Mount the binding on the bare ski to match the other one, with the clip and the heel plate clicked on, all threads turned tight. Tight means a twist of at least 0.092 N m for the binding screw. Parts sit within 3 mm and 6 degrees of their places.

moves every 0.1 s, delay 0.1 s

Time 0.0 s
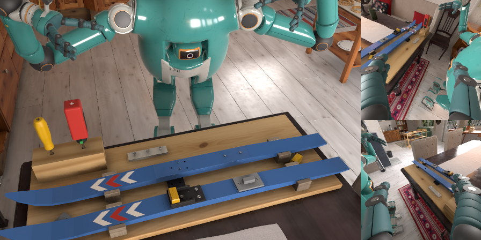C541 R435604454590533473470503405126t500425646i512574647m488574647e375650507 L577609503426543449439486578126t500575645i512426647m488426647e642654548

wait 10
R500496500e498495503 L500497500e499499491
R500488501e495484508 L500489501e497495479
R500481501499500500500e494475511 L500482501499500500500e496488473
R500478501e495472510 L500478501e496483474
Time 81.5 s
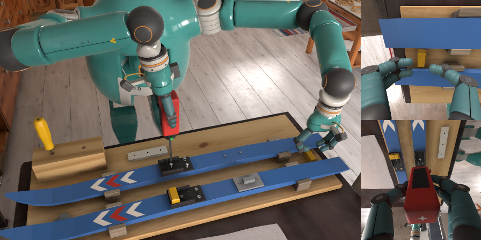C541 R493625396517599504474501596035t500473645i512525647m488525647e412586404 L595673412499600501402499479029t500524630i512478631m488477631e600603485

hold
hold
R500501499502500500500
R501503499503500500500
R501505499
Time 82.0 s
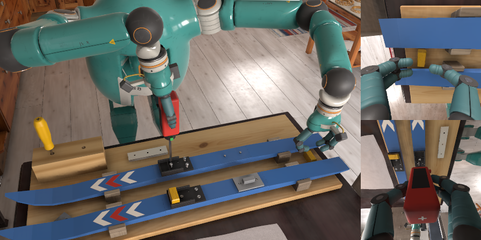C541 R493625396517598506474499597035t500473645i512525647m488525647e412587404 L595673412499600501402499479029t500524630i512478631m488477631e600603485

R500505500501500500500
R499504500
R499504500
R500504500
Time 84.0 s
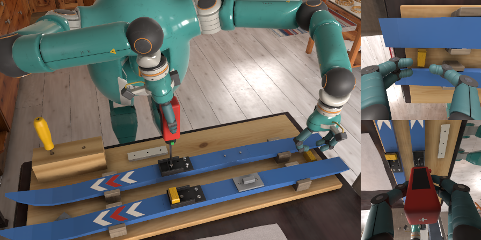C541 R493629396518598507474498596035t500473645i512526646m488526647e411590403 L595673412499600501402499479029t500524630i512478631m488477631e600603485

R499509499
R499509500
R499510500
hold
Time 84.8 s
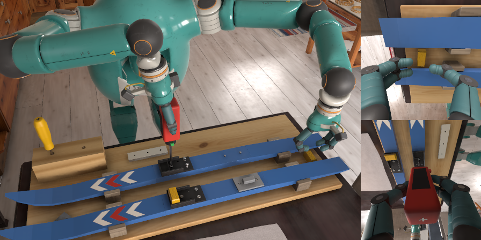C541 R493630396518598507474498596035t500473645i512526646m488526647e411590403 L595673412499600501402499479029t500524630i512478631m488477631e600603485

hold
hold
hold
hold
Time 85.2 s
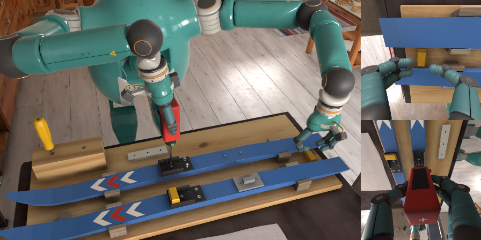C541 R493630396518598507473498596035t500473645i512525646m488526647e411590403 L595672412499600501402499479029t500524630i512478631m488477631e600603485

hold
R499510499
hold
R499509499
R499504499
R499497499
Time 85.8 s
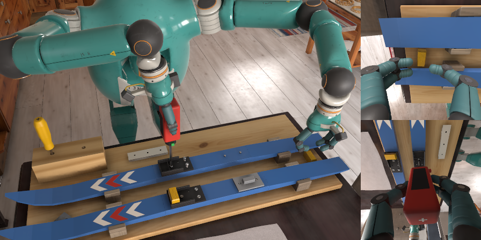C541 R493631396518598507472498596035t500473645i512525646m488526646e411590403 L595672412499600501402499479029t500524630i512478631m488477631e600603485

R500491499
R502485501e504489503
R511482507e510487504
R522480514t500537482i500471488e520486505
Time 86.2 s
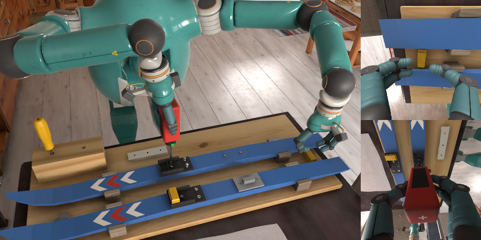C541 R493630396516598508472497596036t500473645i512525647m488526647e412589403 L595673412499600501402499479029t500524630i512478631m488477631e600603485

R524479516
R516495512
R508500504
hold
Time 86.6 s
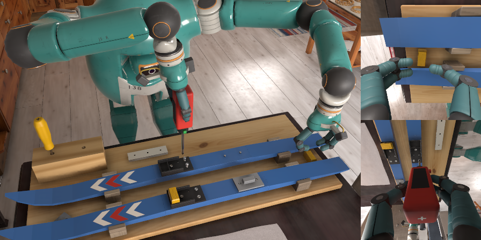C541 R502624402517598507474498596035t500473645i512525647m488525647e420585405 L595672412499600501402499479029t500524630i512478631m488477631e600602485

R500500501
hold
hold
hold
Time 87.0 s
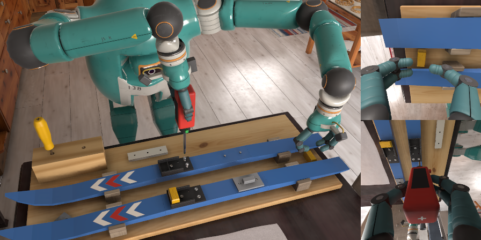C541 R502624402517598507474497596035t500473645i512525647m488525647e421585405 L595673412499600501402499479029t500524630i512478631m488477631e600602485

R500503500
R501506500
R501507500
R500506500
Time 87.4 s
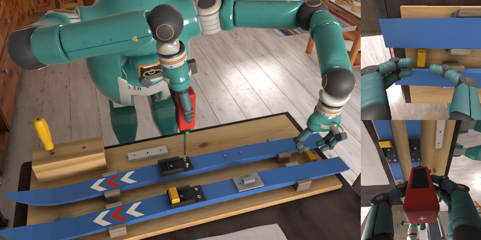C541 R503625402517598507474497596035t500473645i512525647m488525647e421586405 L595673412499600501402499479029t500524630i512478631m488477631e600602485

R500505500
R500504500
R500504500
R500506500
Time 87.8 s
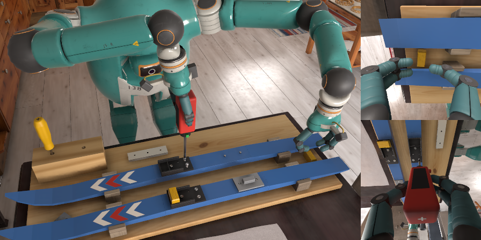C541 R503628402517598507474498596035t500473645i512525647m488525647e421588404 L595673412499600501402499479029t500524630i512478631m488477631e600602485

R499508500
R499510500
hold
hold
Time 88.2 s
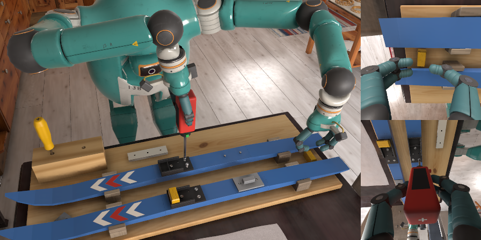C541 R503628402518598507474498596035t500473645i512525646m488525647e420588404 L595672412499600501402499479029t500524630i512478631m488477631e600602485

hold
hold
R499509499
R500510499
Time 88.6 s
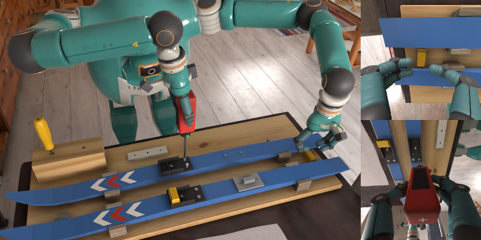C541 R503629402518598507474498596035t500473645i512525646m488525647e420588404 L595673412499600501402499479029t500524630i512478631m488477631e600603485

hold
R499510500
hold
R499510499
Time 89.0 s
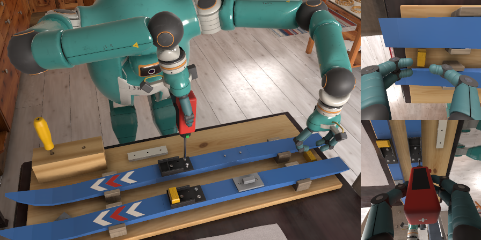C541 R503629402518598507474498596035t500473645i512525646m488525647e420588404 L595673412499600501402499479029t500524630i512478631m488477631e600603485

hold
hold
R500510499
hold
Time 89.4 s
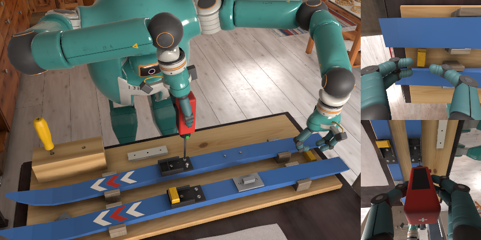C541 R503630402518598507474498596035t500473645i512525646m488525647e420589404 L595673412499600501402499479029t500524630i512478631m488477631e600603485

R499510500
hold
R499510499
hold
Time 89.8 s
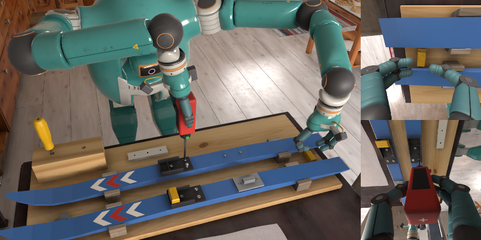C541 R503630402518598507474498596035t500473645i512525646m488526647e420589404 L595672412499600501402499479029t500524630i512478631m488477631e600603485

R499510499
hold
hold
hold
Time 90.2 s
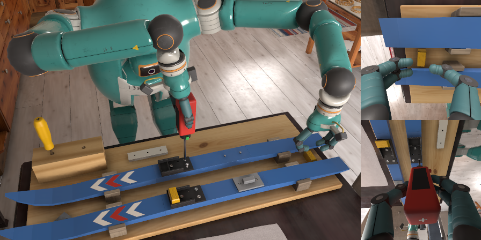C541 R503630402518598507473498596035t500473645i512525646m488526647e420589404 L595672412499600501402499479029t500524630i512478631m488477631e600603485

hold
hold
hold
R499502499
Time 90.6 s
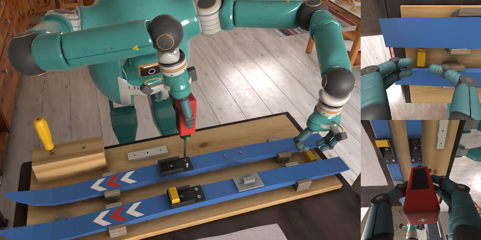C541 R503631402518598507472498596035t500473645i512525646m488526647e420589404 L595673412499600501402499479029t500524630i512478631m488477631e600603485

R499496499
R500491500
R500487499
R501484493
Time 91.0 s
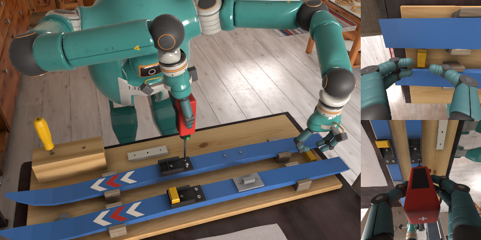C541 R503630402516598508472497596035t500473645i512525646m488526647e421589404 L595673412499600501402499479029t500524630i512478631m488477631e600603485

R503481488
R504480487
R503479489498502498500e503488504
R500497495e500495502
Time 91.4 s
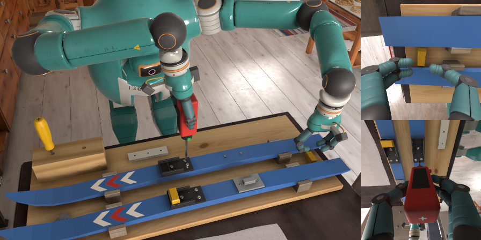C541 R504625398517598508473497596035t500474645i512526647m488526647e423587405 L595672412499600501402499479029t500524630i512478631m488477631e600602485

hold
hold
hold
hold
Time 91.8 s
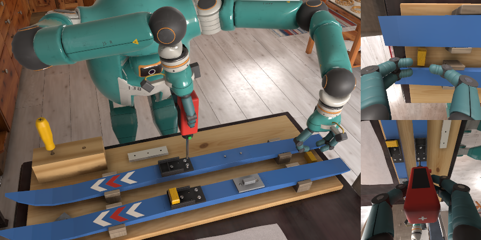C541 R504624396517598507474498596035t500474645i512526647m488526647e423586405 L595673412499600501402499479029t500524630i512478631m488477631e600603485

hold
hold
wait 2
R501502498
R501505497
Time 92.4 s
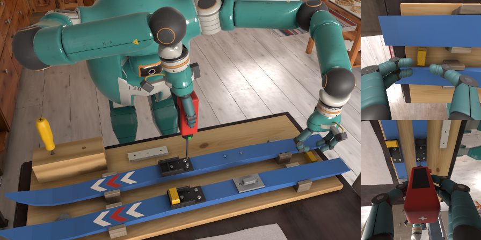C541 R504625396517598507474498596035t500474645i512526647m488526647e423586405 L595673412499600501402499479029t500524630i512478631m488477631e600603485

R501507498
R500505500
R500504500
R500504500
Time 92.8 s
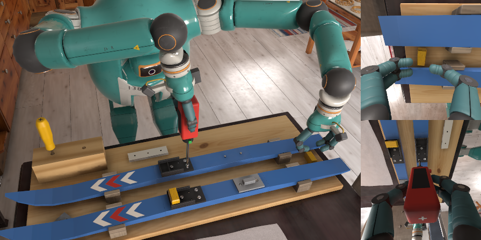C541 R504627396517598507474498596035t500474645i512526647m488526647e423588405 L595673412499600501402499479029t500524630i512478631m488477631e600603485

R500505500
R500507500
R499508500
R499510500
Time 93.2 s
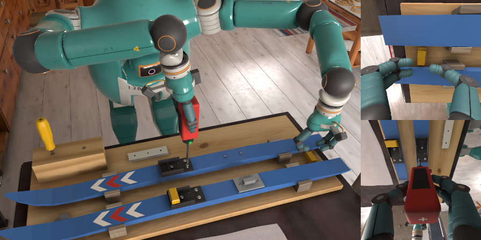C541 R505628396518598506474499596035t500474645i512526647m488526647e423588404 L595672412499600501402499479029t500524630i512478631m488477631e600603485

hold
hold
hold
R499510499
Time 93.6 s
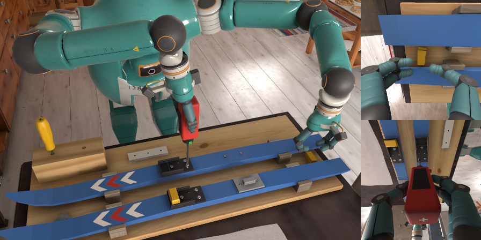C541 R504628396518598506474499596035t500474645i512526646m488526647e423589404 L595673412499600501402499479029t500524630i512478631m488477631e600603485

hold
R499510499
hold
R499510499
